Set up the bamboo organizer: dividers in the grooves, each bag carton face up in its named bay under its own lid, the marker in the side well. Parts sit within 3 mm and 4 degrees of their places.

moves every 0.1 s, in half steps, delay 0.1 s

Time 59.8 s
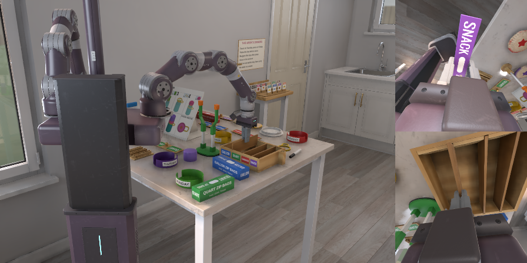C518 R563651659499600499570500429005e523545626 L363625654499600500549501587033e366505624

R496532497
R496518497
R499508498
hold
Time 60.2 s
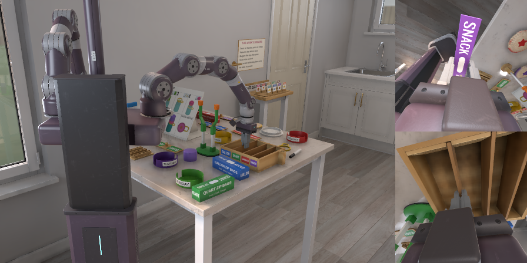C518 R563658659500600500570500429005e524551627 L363625654499600500549501587033e366505624

hold
hold
R496498497500500500517
hold
hold
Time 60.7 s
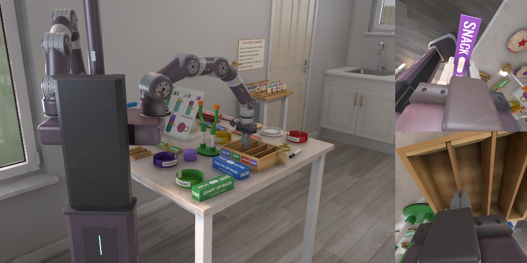C518 R563658659500600500570500429016e524552627 L363625654499600500549501587033e366505624

hold
R499490498
R499476498
R483462488500500500516
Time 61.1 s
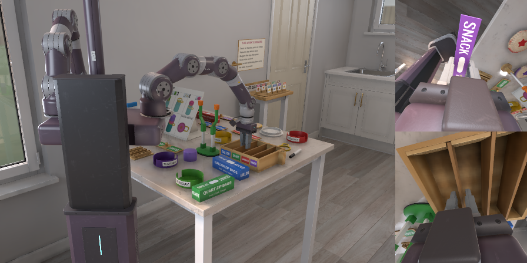C518 R563657659500600500570500429022e524551627 L363625654499600500549501587033e366505624

R455450470
R430446456
R420450447
R414456445
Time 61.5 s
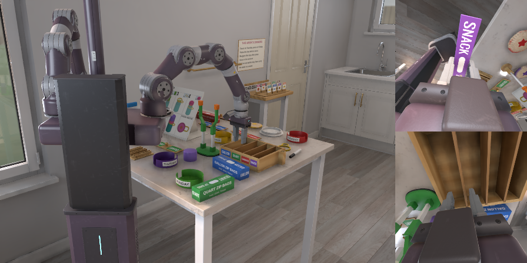C518 R553647652500600500570500429038e520538624 L363625654499600500549501587033e366505624

R411458443
R412458444
R409460448
R403468464
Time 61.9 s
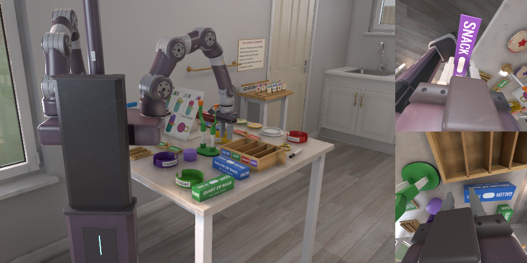C518 R532637639501600500570500429038e507519617 L363625654499600500549501587033e367505624

R395482488
R398498517498498501500
R403512544
R411522560501498502500
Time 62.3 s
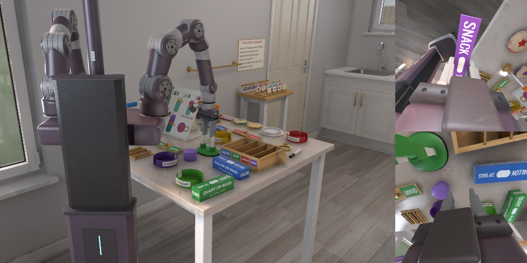C518 R511636641501600499571499430038e495515620 L363625653499600500549501587033e367505624

R419526567502496504500
R420528569
R419528572503498501500
R421526571503498501500
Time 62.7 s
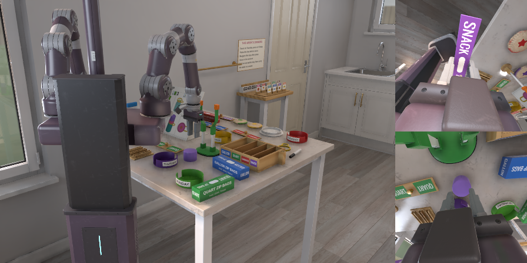C518 R496642654501600499572499431038e488519629 L363625654499600500549501587033e367505624

R419528572503496501500
R421528571
R419528572501498502500
R422528570502498504500
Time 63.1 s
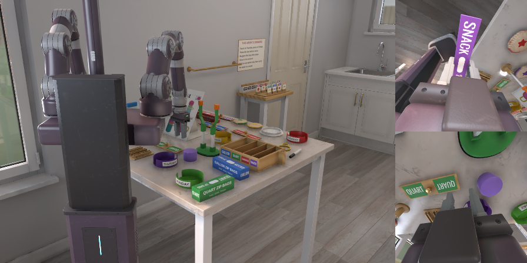C518 R477649671501600499573498432038e473528642 L363625654499600500549501587033e367505624

R423528567504496503500
R433522558
R444518546
R463512533
